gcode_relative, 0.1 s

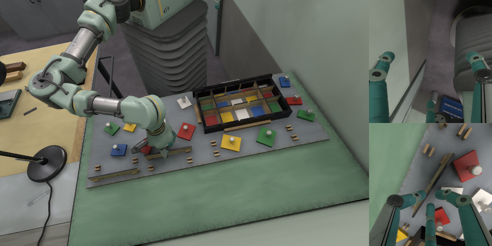R 417 -441 79, 0 0 -100, -77 64 0, 22, tips 0 -19 147, 16 9 146, -16 10 146. L 263 158 353, -12 39 -91, 4 -92 -39, 142, tips 0 82 147, 71 -41 147, -71 -41 147. Base. Camera 690 -552 679, -41 33 -85, 75 65 -11

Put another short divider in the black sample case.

T1 G91 G1 X-0.1 Y0.9 Z0.3
